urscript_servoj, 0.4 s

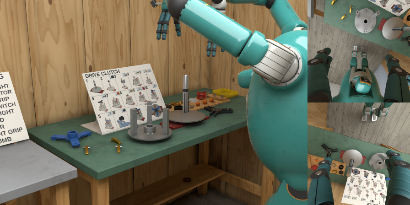R joints 132 78 -96 114 123 -91 -31, 366 -213 377, 0 -1 -100, -1 100 -1, 126, tips 0 -75 146, 12 74 147, -12 74 147. L joints 123 37 -69 65 -68 112 -29, 468 36 466, 0 0 -100, 0 -100 0, 126, tips 0 75 145, 12 -74 147, -12 -74 147. Torso joints 481. Base. Camera -231 1390 604, 48 -84 -26, -87 -50 -1
servoj([2.2973, 1.3671, -1.6698, 1.9951, 2.1530, -1.5812, -0.5428]) # right
rq_move(0) # right
set_thumb([0.000, -0.075, 0.146]) # right
set_index([0.012, 0.074, 0.147]) # right
set_middle([-0.012, 0.074, 0.147]) # right
servoj([2.1541, 0.6494, -1.1994, 1.1332, -1.1905, 1.9466, -0.5082]) # left
rq_move(0) # left
set_thumb([0.000, 0.075, 0.145]) # left
set_index([0.012, -0.074, 0.147]) # left
set_middle([-0.012, -0.074, 0.147]) # left
set_torso([0.481])
set_base([0.000, 0.000, 0.0000])

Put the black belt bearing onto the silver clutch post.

servoj([2.2913, 1.3710, -1.6709, 1.9896, 2.1504, -1.5806, -0.5516]) # right
servoj([2.1555, 0.6380, -1.2027, 1.1157, -1.1940, 1.9482, -0.5157]) # left
set_base([0.005, -0.005, -0.0059])
